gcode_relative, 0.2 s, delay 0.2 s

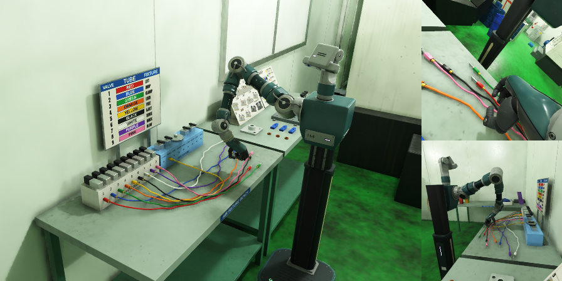R 107 -383 65, -7 -6 -100, -32 95 -3, 12, tips 17 28 106, 18 66 108, 6 43 74, -10 40 66, -22 39 59. Base. Camera 1697 375 979, -79 -46 -42, -52 85 4

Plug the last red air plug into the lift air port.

G91 G1 X-6.5 Y11.1 Z-8.6 A0.4 B-0.3 C-3.3 S12.2
